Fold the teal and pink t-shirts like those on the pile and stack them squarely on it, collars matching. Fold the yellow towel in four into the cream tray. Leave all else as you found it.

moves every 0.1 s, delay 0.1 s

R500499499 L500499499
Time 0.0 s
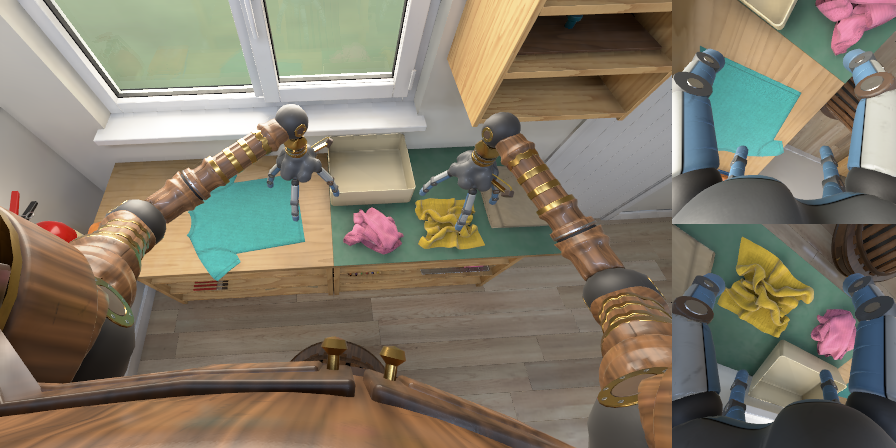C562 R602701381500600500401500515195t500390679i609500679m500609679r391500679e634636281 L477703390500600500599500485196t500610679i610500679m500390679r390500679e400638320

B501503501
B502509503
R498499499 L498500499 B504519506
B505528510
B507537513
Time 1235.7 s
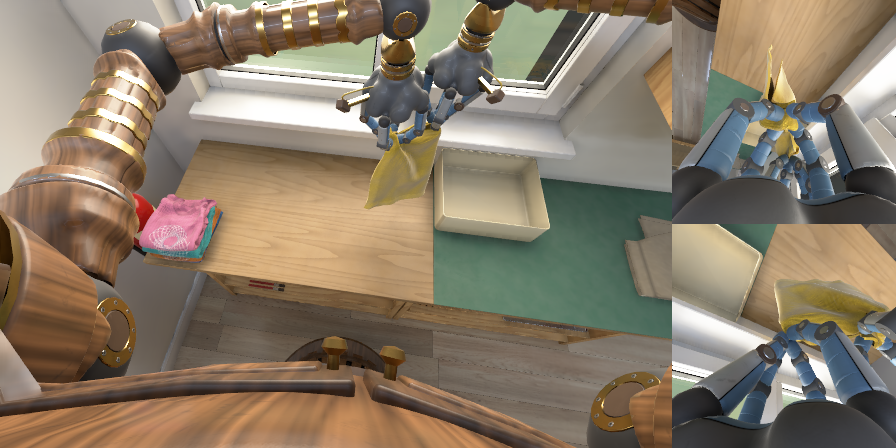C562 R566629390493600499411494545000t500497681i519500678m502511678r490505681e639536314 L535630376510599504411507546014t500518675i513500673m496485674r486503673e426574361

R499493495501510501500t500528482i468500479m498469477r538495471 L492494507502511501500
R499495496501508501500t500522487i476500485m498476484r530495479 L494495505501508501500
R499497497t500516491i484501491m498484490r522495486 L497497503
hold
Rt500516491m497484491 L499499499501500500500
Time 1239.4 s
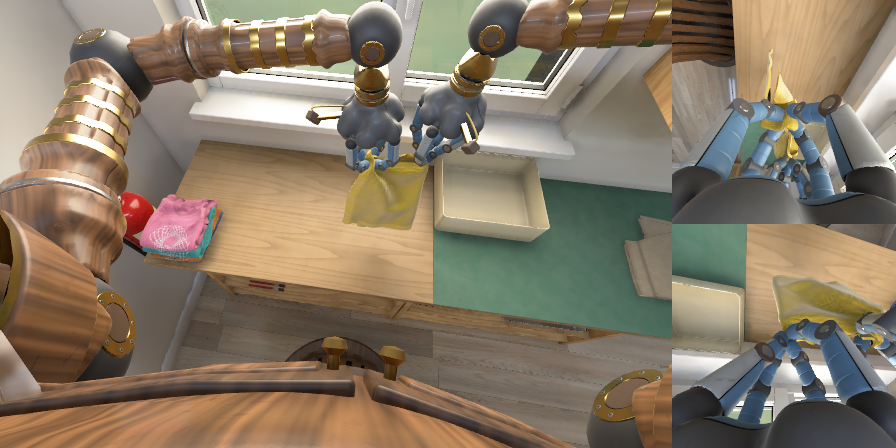C562 R556633363490599501426492567000t500496681i520498678m503510678r490505681e645531306 L523634359507600502427504568014t500518675i512500672m496485674r486504673e415576358

R490510466499506501500t500522487i476502486m497478485r530495480e502502498 L489510472499506501500
R491511466499505501500t500516491i483501491m497485490r522495486e502502498 L490512472499505501500
R491513467498504501500t500519489i480501489m497481488r526495483e502504500 L491513473498505501500
R491514467498505501500t500522487i476501486m497477485r530495480 L491514473498505501500
R491516467498505501500t500516491i483502491m497485491r523495486 L491516473499505501500
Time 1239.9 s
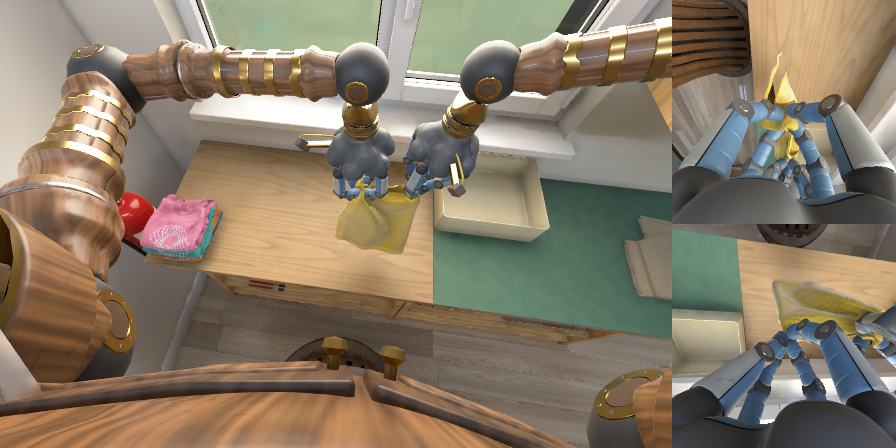C562 R551641345489599500434493574000t500496681i520498678m503511678r490505681e647531304 L517641344506600499434505575014t500518675i512500672m496485674r486504673e411581357

R492517468499504500500t500518490i481502490m497483489r524495484 L492517474499505501500
R493516470499504500500t500516491i483502491m497485491r523495486e501508503 L493516476498504501500
R494515473499504501500e499508503 L494515478499504501500
R496512479t500518490i481502490m497483489r525495484 L495512481499503501500
R497509484499502500500t500516491i483502491m497484491r523495486 L497509487499502500500
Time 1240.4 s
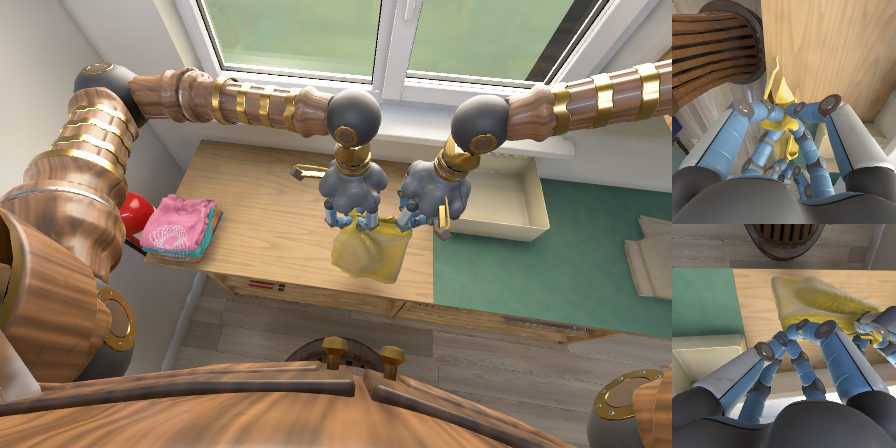C562 R548650329487599499440493580000t500496681i520498678m503511678r489505681e648535306 L514651331504600496440506580014t500518675i512499672m496485674r486504673e410588355

R498505491 L498505493
hold
hold
hold
hold
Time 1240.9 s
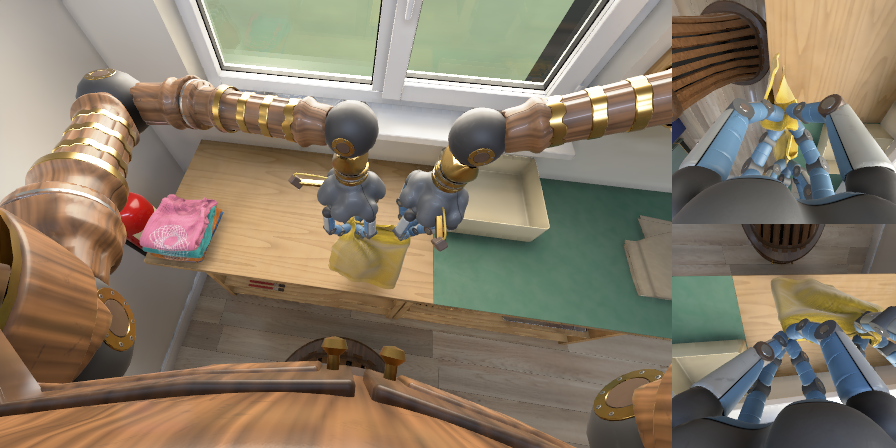C562 R547651327488599499441494581000t500496681i520498678m503510678r489505681e647537306 L513652329505600496441506581014t500518675i512499672m496485674r486504673e409590354

hold
hold
R500500499
hold
hold
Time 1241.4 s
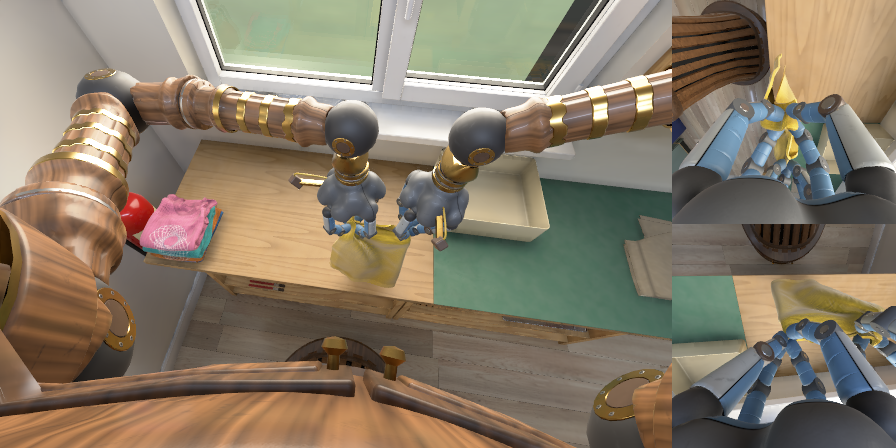C562 R548651327487599498441494581000t500496681i520498678m503510678r489505681e647537306 L513652329505600496441506581014t500518675i512499672m496485674r486504673e409590354

hold
hold
hold
hold
hold
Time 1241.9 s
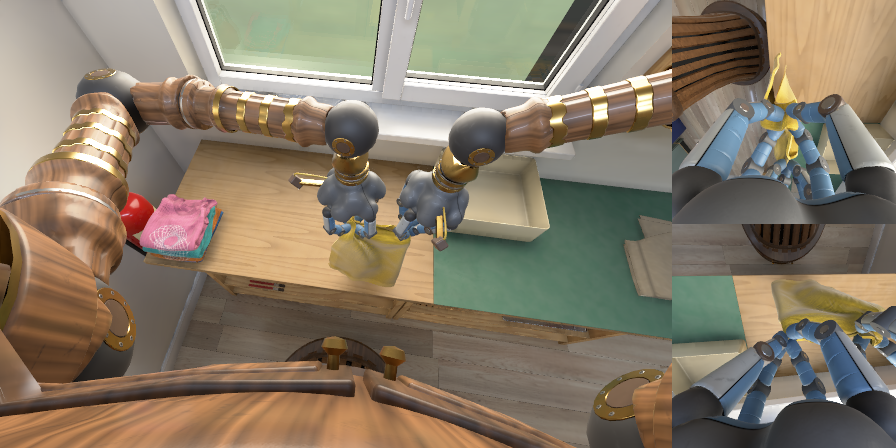C562 R548651327487599498441494581000t500496681i520498678m503510678r489505681e647537306 L513652329505600496441506581014t500518675i512499672m496485674r486504673e409590354

hold
hold
hold
hold
hold
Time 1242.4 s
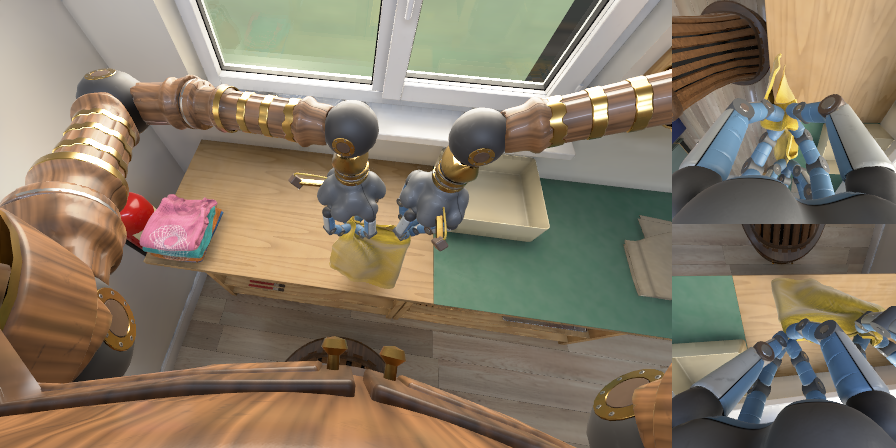C562 R547651327487599498441494581000t500496681i520498678m503510678r489505681e647537306 L513652329505600496441506581014t500518675i512499672m496485674r486504673e409590354

hold
hold
hold
hold
hold
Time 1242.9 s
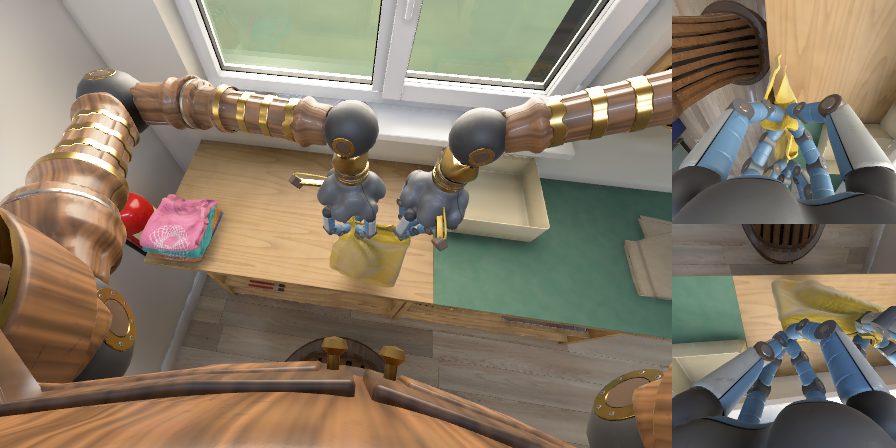C562 R548651327487599498441494581000t500496681i520498678m503510678r489505681e647537306 L513652329505600496441506581014t500518675i512499672m496485674r486504673e409590354

hold
hold
hold
hold
hold
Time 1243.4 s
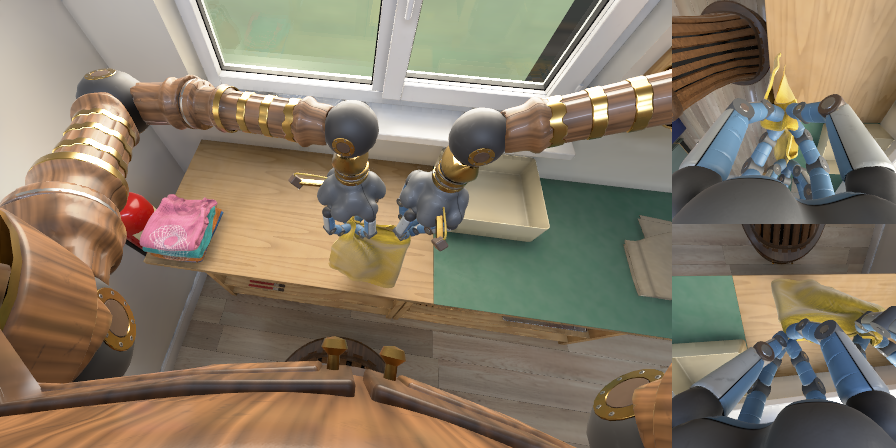C562 R547651327487599498441494581000t500496681i520498678m503510678r489505681e647537306 L513652329505600496441506581014t500518675i512499672m496485674r486504673e409590354

hold
hold
R500506500 L500506500
R500513502 L500513502
R500516506 L500516506
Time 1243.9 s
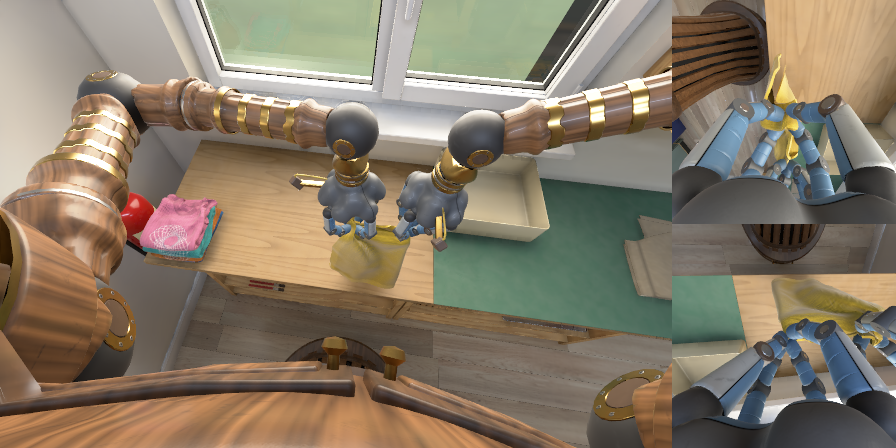C562 R548653327487599499441494581000t500496681i520498678m503510678r489505681e648538307 L513654330505600496441506581014t500518675i512499672m496485674r486504673e409590354

R501516510 L501515510
R502512518e497509505 L502512518e500499499
R504508525e497505505 L503508525
R504506529t500518490i481502490m497483489r525495484e496506506 L504506529
R504507530t500517491i483502491m497485490r523495486e497508506 L504507531
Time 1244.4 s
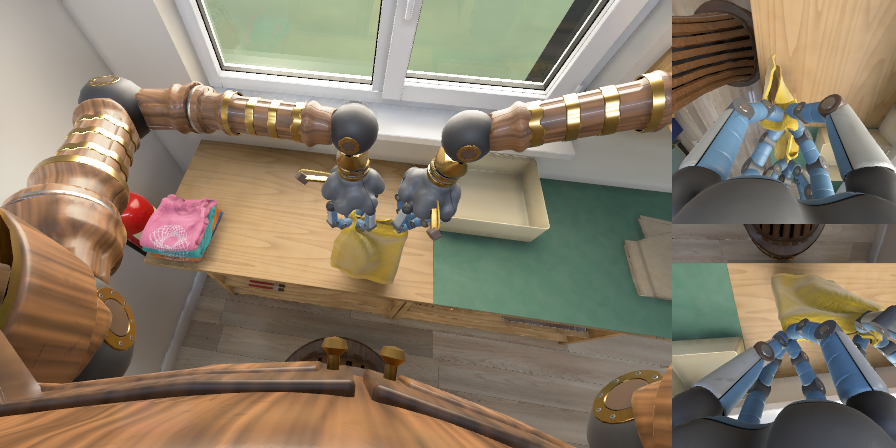C562 R549661339487599498441494581000t500496681i520498678m503510678r490505681e646544310 L515662341504600495441507581014t500518675i512499672m496485674r486504673e409592353

R505509529t500518490i481502490m497483489r525495484e494510508 L504509529
R504512527t500517491i483502491m497485491r523495486e495512508 L504512526
R503515525e495514508 L504514525
R504517524t500519489i479502489m497481488r527495483e493516509 L503516525
R504517524t500518490i481502490m497483489r525495484e494518508 L503518524
